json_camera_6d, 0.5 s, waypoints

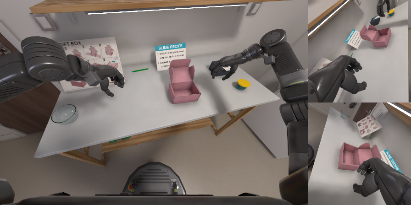R 365 -143 576, -4 60 80, -94 -29 17, 38, tips 15 21 124, 21 74 125, 4 74 125, -12 74 122, -27 76 109. L -160 -55 433, 4 55 83, -50 73 -46, 40, tips 15 -19 125, 21 -74 125, 4 -75 125, -13 -75 121, -28 -77 109. Base. Head 0 48. Camera 1331, 0 -61 -79
{"right": {"position": [0.365, -0.143, 0.576], "rotation": [-0.330, 0.747, -0.578, -0.943, -0.288, 0.166], "gripper": 0.038, "thumb": [0.015, 0.021, 0.124], "index": [0.021, 0.074, 0.125], "middle": [0.004, 0.074, 0.125], "ring": [-0.012, 0.074, 0.122], "little": [-0.027, 0.076, 0.109]}, "left": {"position": [-0.160, -0.055, 0.433], "rotation": [0.868, 0.394, -0.304, -0.496, 0.735, -0.463], "gripper": 0.040, "thumb": [0.015, -0.019, 0.125], "index": [0.021, -0.074, 0.125], "middle": [0.004, -0.075, 0.125], "ring": [-0.013, -0.075, 0.121], "little": [-0.028, -0.077, 0.109]}, "base": [0.000, 0.000, 0.000], "head": [0.002, 0.830]}

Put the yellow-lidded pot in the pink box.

{"right": {"position": [0.366, -0.143, 0.577], "rotation": [-0.329, 0.747, -0.578, -0.943, -0.289, 0.165], "gripper": 0.038, "thumb": [0.015, 0.021, 0.124], "index": [0.021, 0.074, 0.125], "middle": [0.004, 0.074, 0.125], "ring": [-0.012, 0.074, 0.122], "little": [-0.027, 0.076, 0.109]}, "left": {"position": [-0.159, -0.055, 0.433], "rotation": [0.868, 0.394, -0.303, -0.496, 0.734, -0.464], "gripper": 0.040, "thumb": [0.015, -0.020, 0.125], "index": [0.021, -0.074, 0.126], "middle": [0.004, -0.075, 0.125], "ring": [-0.013, -0.075, 0.121], "little": [-0.028, -0.077, 0.109]}, "base": [0.007, -0.076, 0.033], "head": [0.004, 0.832]}
